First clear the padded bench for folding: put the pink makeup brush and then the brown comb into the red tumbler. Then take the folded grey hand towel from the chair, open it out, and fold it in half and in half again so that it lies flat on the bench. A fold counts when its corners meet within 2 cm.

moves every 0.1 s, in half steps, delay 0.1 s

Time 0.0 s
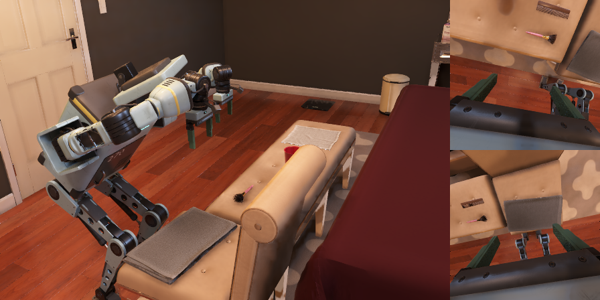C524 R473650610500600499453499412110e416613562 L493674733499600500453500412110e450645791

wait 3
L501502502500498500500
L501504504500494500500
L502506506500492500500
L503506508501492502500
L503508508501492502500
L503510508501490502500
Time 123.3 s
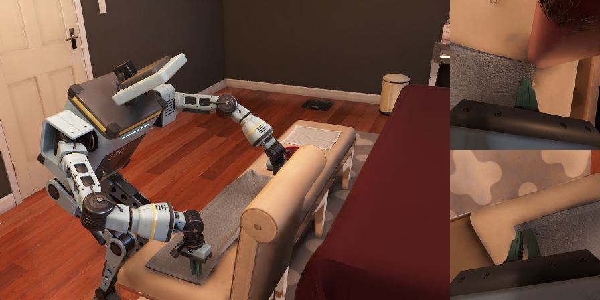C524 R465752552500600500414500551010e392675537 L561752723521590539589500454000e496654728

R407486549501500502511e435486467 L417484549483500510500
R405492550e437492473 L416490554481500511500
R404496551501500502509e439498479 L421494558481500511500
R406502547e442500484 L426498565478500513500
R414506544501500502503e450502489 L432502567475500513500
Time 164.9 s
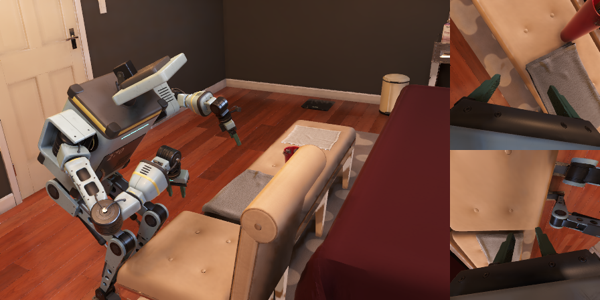C524 R446712620504595532402497520043e397687547 L507717759536593511529500404098e425668796

L528566488
L530568486499500498494
L528568485
L528568485498500501494e556476490
L527568486e567466484
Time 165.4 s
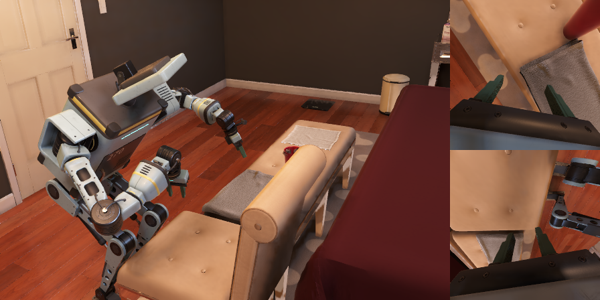C524 R446712620504595532402497520043e397687547 L515734755536593511530500404086e435666795

L526566484500500500494e575458479
L519560489e582444471
L514550495499500498494e593424459
L508546497e594424446
L505542497498500501494e576452444
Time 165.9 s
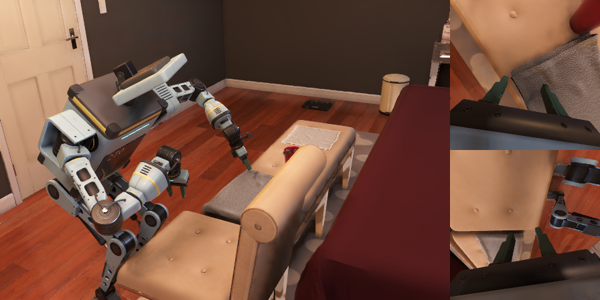C524 R446712620504595532402497520043e397687547 L521751752536592512530500404068e457651787

L503532498
L500514497498500501494
L500502500500500500500
L500498500500500500494
L500500500
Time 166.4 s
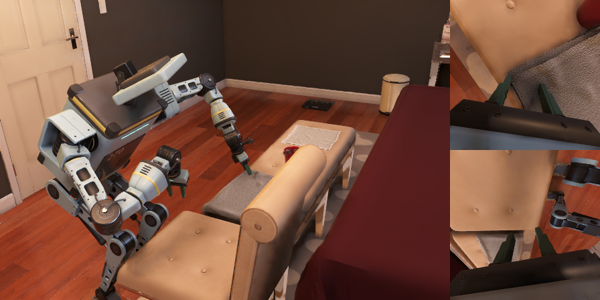C524 R446712620504595532402497520043e397687547 L521757752536593511530500404056e468645779

L500500500500500500494
L500502500
L500506500500500500494
L500510500
L500510500500500500494
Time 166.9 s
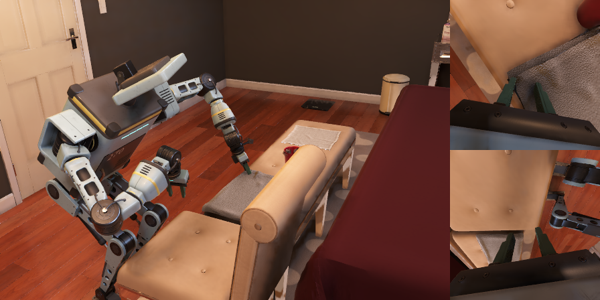C524 R446712620504595532402497520043e397687547 L521758752536593511530500404038e469645779

L500510500
L500510500500500500494
L498510501
L498498501500500500494
hold
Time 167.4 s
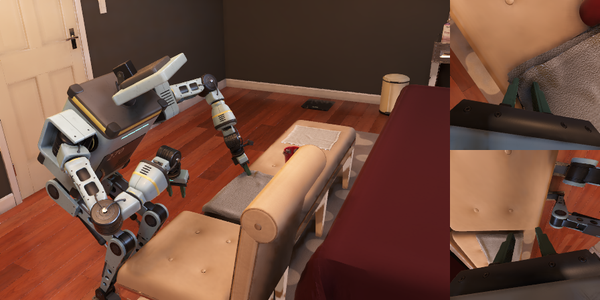C524 R446712620504595532402497520043e397687547 L522760752536593511529500404027e471645777

L500500503501500502494
hold
L500502500500500500494
hold
L498502501500500500497
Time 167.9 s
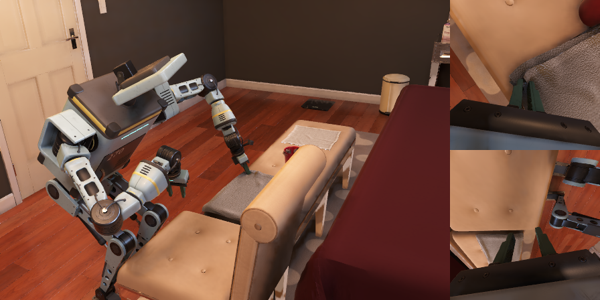C524 R446712620504595532402497520043e397687547 L522759752536593511529500404011e470645778

L500500503
L502502506501500502497
L504500509
L506492513
L510482510
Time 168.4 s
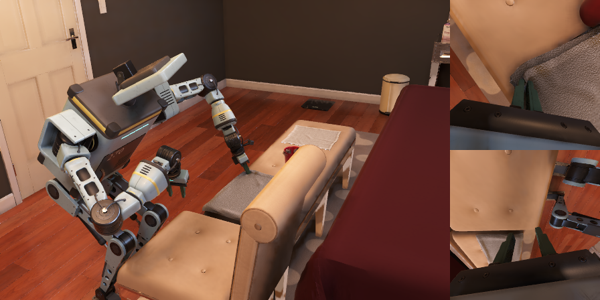C524 R446712620504595532402497520043e397687547 L522759752535593511529500404006e470645778

L514466500500500497500
L521454485
L544458462503498493500
L568470440505498489500
L580480429505500487500
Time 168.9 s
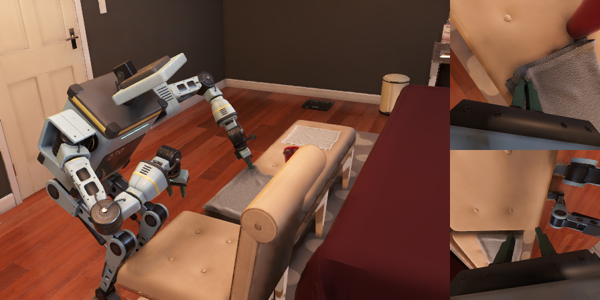C524 R446712620504595532402497520043e397687547 L528750750538592512530500405006e469643779

L580484429504500488500
L579492435504500488500
L581500438504500488500
L578506445502500489500
L571506452502500489500
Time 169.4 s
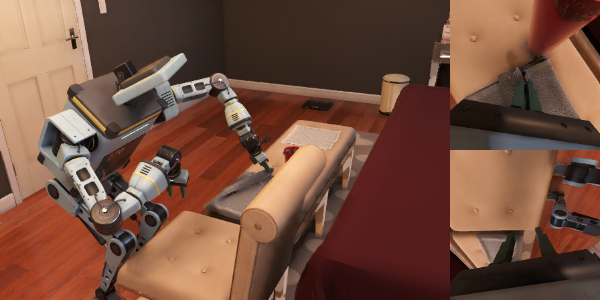C524 R446712620504595532402497520043e397687547 L549747732548586516530501405006e486640756

L552506466501500492500
L534504479501500494500
L517500490
hold
hold
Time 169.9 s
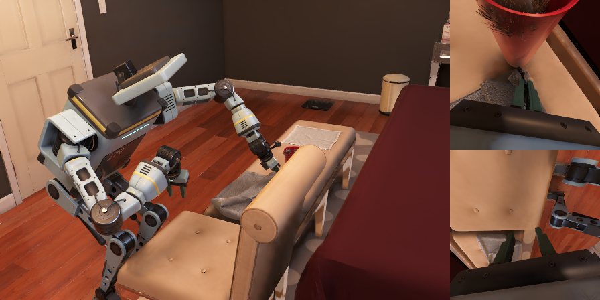C524 R446712620504595532402497520043e397687547 L562749723553583517530500405006e492644744

hold
hold
hold
L500500503
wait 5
L500498500
L494490502
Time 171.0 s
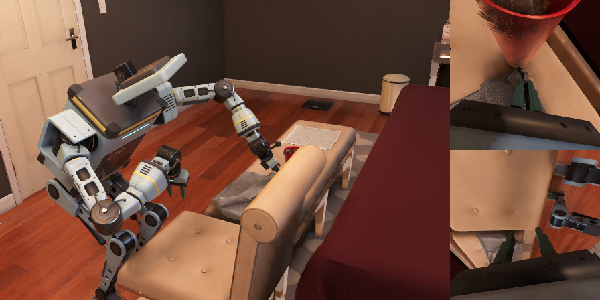C524 R446712620503595532402497520043e397687547 L562749724553583517530500405006e492644744

L486478505
L475462506498502504500
L467446509497502507500
L460438516499500508500
L456440521500500507500
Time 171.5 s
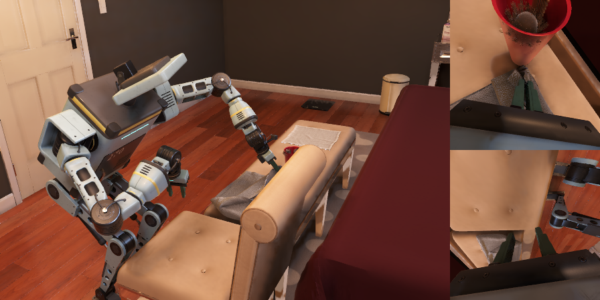C524 R446712620503595532402497520043e397687547 L556739725551585515530500404006e489638751

L454444525499500508500
L450450530497500507500e453474562
L447468535497500507500e450492565
L447488540499500508500
L445512546497500510500
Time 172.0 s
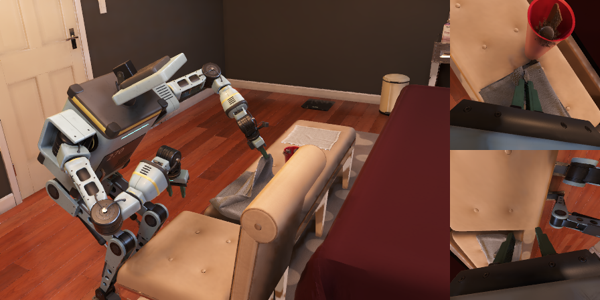C524 R446712620503595532402497520043e397687547 L542727733545588514530500404006e477630768

L447530547499500508500
L453542541497500507500
L460546533499500506500
L466552529499500506500
L473554524
